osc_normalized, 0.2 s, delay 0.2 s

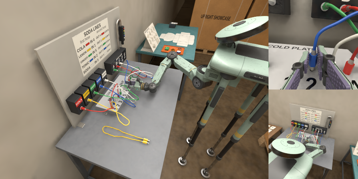R 801 214 85, 97 19 -11, 20 -97 9, 17. Base. Camera 181 1022 915, 41 -62 -66, -84 -55 -1

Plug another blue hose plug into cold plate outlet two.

[0.006, 0.000, -0.052, -0.004, 0.009, 0.001, 0.99, 0.000, 0.000, 0.000]
